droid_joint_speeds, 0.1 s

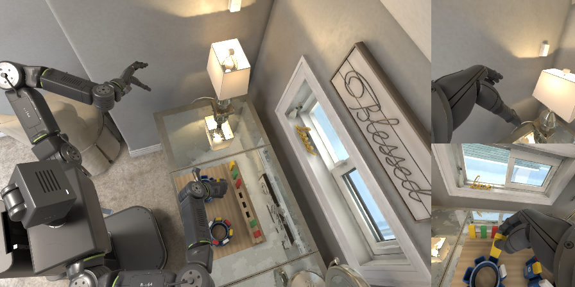R joints 109 28 -116 111 -130 64 -41, 568 -30 990, 26 43 -86, 87 -50 1, 7, tips 13 27 104, 20 47 105, 6 46 106, -8 34 48, -18 34 43. L joints 25 118 -7 140 -131 75 -37, 444 407 1199, 78 2 -62, -21 -94 -29, 81, tips 13 10 103, 18 -89 104, 3 -90 105, -11 -90 102, -24 -88 86. Torso joints 693. Base. Camera 364 -286 2045, 22 36 -91, 91 -41 6

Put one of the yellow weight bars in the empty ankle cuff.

[-0.01, -0.01, -0.02, 0.01, -0.03, 0.00, 0.04, 1.00, 0.000, 0.000, 0.000, 0.000, 0.000, 0.000, 0.000, 0.000, 0.000, 0.000, 0.000, 0.000, 0.000, 0.000, 0.000, 0.02, 0.00, -0.01, 0.01, 0.00, 0.00, 0.00, 0.00, 0.000, 0.000, 0.000, 0.000, 0.000, 0.000, 0.000, 0.000, 0.000, 0.000, 0.000, 0.000, 0.000, 0.000, 0.000, 0.000, 0.000, 0.000, 0.00]
